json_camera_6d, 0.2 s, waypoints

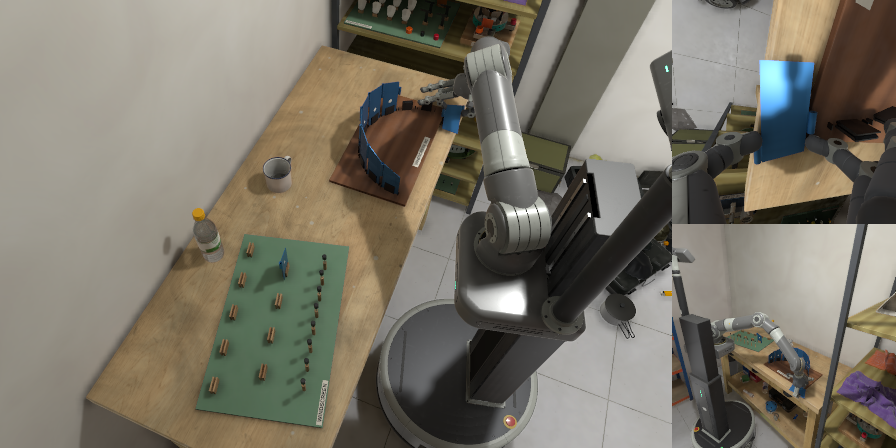R 418 -405 1850, -24 43 87, -94 -32 -10, 53, tips 0 -39 162, 30 124 157, 0 37 164, -30 125 157. Base. Camera 1338, 0 -55 -83
{"arm": {"position": [0.418, -0.405, 1.850], "rotation": [-0.233, 0.843, -0.485, -0.942, -0.320, -0.103], "gripper": 0.053, "thumb": [0.000, -0.039, 0.162], "index": [0.030, 0.124, 0.157], "middle": [0.000, 0.037, 0.164], "ring": [-0.030, 0.125, 0.157]}, "base": [0.000, 0.000, 0.000]}

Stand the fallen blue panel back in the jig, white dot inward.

{"arm": {"position": [0.416, -0.403, 1.853], "rotation": [-0.233, 0.843, -0.486, -0.940, -0.322, -0.109], "gripper": 0.044, "thumb": [0.000, -0.035, 0.159], "index": [0.030, 0.124, 0.157], "middle": [0.000, 0.032, 0.160], "ring": [-0.030, 0.125, 0.156]}, "base": [0.000, 0.000, 0.001]}
